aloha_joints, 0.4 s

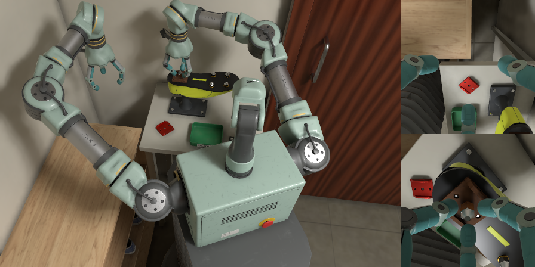R joints 114 5 -102 64 -101 112 -62, 556 2 195, 0 0 -100, -13 -99 0, 26, tips 0 -21 147, 18 10 146, -18 10 146. L joints 123 37 -107 78 -108 121 2, 541 263 244, 0 0 -100, 100 8 0, 72, tips 0 44 146, 38 -22 147, -38 -21 147. Torso joints 247. Base. Camera -371 238 1069, 57 -20 -79, -31 -95 1
[2.141, 0.644, -1.873, 1.369, -1.877, 2.119, 0.042, 0.50, 0.000, 0.044, 0.146, 0.038, -0.022, 0.147, -0.038, -0.021, 0.147, 1.983, 0.086, -1.780, 1.122, -1.765, 1.953, -1.080, 0.18, 0.000, -0.021, 0.147, 0.018, 0.010, 0.146, -0.018, 0.010, 0.146, 0.247, 0.000, 0.000, 0.000]

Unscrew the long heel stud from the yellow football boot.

[2.142, 0.644, -1.873, 1.369, -1.877, 2.119, 0.042, 0.50, 0.000, 0.045, 0.146, 0.038, -0.022, 0.147, -0.038, -0.022, 0.147, 1.962, 0.091, -1.738, 1.124, -1.817, 1.983, -0.048, 0.18, 0.000, -0.021, 0.146, 0.018, 0.010, 0.146, -0.018, 0.011, 0.146, 0.247, 0.000, 0.000, 0.000]
